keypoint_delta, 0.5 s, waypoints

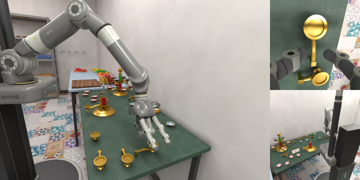R 63 378 512, 14 96 -26, 44 -29 -85, 30, tips 0 -27 176, 30 125 157, 0 26 178, -30 122 159. Base. Camera 455, 1 28 96, 100 -5 0

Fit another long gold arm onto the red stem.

R506545491502498497498501505t500500500i500500500m500499500r500504496
